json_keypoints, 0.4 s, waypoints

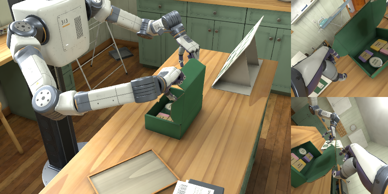R 662 -116 1053, 29 56 -77, -16 82 54, 42, tips 15 7 124, 15 85 125, 6 44 74, -10 40 66, -22 39 60. L 599 199 977, 9 -8 -99, -95 29 -11, 41, tips 15 -8 124, 15 -86 125, 6 -44 75, -10 -40 66, -21 -39 59. Base. Camera 996 -985 1624, -39 74 -55, 89 45 -3
{"right": {"points": [627.3, -183.3, 1146.1, 666.6, -141.2, 1036.3, 656.7, -90.0, 1070.0], "thumb": [15.3, 7.2, 124.1], "index": [15.1, 85.0, 125.0], "middle": [6.2, 43.6, 74.5], "ring": [-9.7, 40.2, 66.1], "little": [-21.7, 39.3, 60.1]}, "left": {"points": [588.3, 208.5, 1096.4, 570.2, 208.1, 973.9, 628.6, 190.2, 980.7], "thumb": [15.0, -8.3, 124.5], "index": [15.5, -85.8, 125.2], "middle": [6.4, -43.8, 74.5], "ring": [-9.6, -40.0, 65.8], "little": [-21.3, -39.3, 59.4]}, "base": [0.0, 0.0, 0.000]}

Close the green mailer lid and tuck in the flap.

{"right": {"points": [628.2, -185.0, 1146.2, 667.5, -142.9, 1036.4, 657.6, -91.8, 1069.9], "thumb": [15.1, 8.0, 124.1], "index": [15.3, 85.4, 125.2], "middle": [5.9, 43.9, 74.5], "ring": [-9.8, 40.9, 65.9], "little": [-21.1, 39.4, 60.3]}, "left": {"points": [608.9, 236.8, 1130.6, 610.1, 223.6, 1007.5, 651.3, 183.8, 1027.1], "thumb": [14.7, -8.0, 124.4], "middle": [6.4, -43.8, 74.6], "ring": [-9.6, -40.0, 65.9], "little": [-20.9, -39.3, 58.9]}, "base": [0.0, 0.2, 0.000]}
